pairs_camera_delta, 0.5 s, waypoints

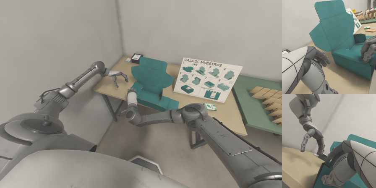R -90 7 760, -15 -12 98, 5 -99 -12, 36, tips 14 25 135, 25 77 135, 6 77 135, -11 77 131. L -165 -93 826, 33 74 58, -79 55 -25, 79, tips 11 -3 134, 25 -98 136, 6 -98 135, -11 -99 131. Base. Camera 1438, 0 -65 -76

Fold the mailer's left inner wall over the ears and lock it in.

R: position x=+0 y=+1 z=+2 rotation rx=-0.3 ry=+0.1 rz=+0.0 grip=-15 thumb thumb_x=+0 thumb_y=+1 thumb_z=-1 index index_x=+0 index_y=-4 index_z=-1 middle middle_x=+0 middle_y=-2 middle_z=+0 | L: position x=+16 y=+3 z=+21 rotation rx=-11.3 ry=-7.5 rz=-16.5 grip=+1 thumb thumb_x=+0 thumb_y=+0 thumb_z=+0 index index_x=+0 index_y=-1 index_z=+0 middle middle_x=+0 middle_y=+0 middle_z=+0 ring ring_x=+0 ring_y=-1 ring_z=+0 | base forward=+0 left=+0 turn_left=+0.0
